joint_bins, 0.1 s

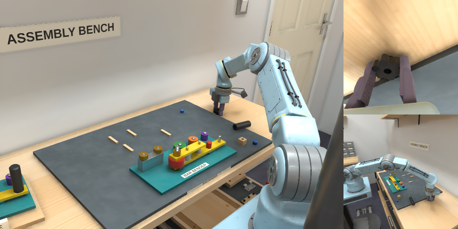R joints 47 67 22 56 -42 72 -114, 599 -419 16, 0 0 -100, -93 38 0, 36. Torso joints 497. Base. Camera -161 614 622, 64 -63 -44, -68 -73 5

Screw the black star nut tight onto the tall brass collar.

128 126 128 128 128 130 127 91 128 128 128 128
